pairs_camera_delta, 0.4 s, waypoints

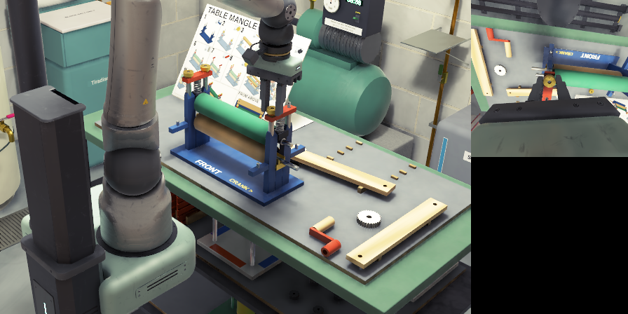R 80 -108 1532, -2 87 49, -83 -29 47, 25. Base. Camera 904, 2 -87 -50

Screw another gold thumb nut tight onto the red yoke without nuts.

position x=+0 y=+0 z=+0 rotation rx=+0.0 ry=+0.1 rz=+0.1 grip=+15 | base forward=+0 left=+0 turn_left=+0.0
